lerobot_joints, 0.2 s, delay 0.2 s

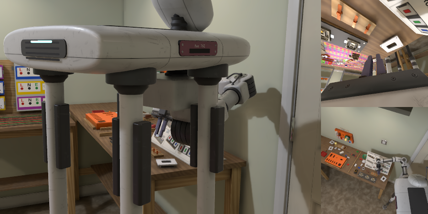R joints 2 108 -95 100 -42 85 69, 469 363 967, -51 -9 -86, 37 -92 -13, 11. Torso joints 609. Base. Camera -620 -678 1348, 72 68 -17, 69 -72 1
{"j1.pos": 2.1, "j2.pos": 107.9, "j3.pos": -95.0, "j4.pos": 99.8, "j5.pos": -42.0, "j6.pos": 85.3, "j7.pos": 68.6, "grip.pos": 10, "t1.pos": 608.7, "forward.pos": 0.0, "left.pos": 0.0, "turn_left.pos": 0.0}

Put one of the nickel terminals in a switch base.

{"j1.pos": -15.2, "j2.pos": 111.0, "j3.pos": -105.7, "j4.pos": 91.3, "j5.pos": -41.4, "j6.pos": 79.9, "j7.pos": 95.2, "grip.pos": 8, "t1.pos": 608.7, "forward.pos": 0.0, "left.pos": 0.0, "turn_left.pos": 0.0}
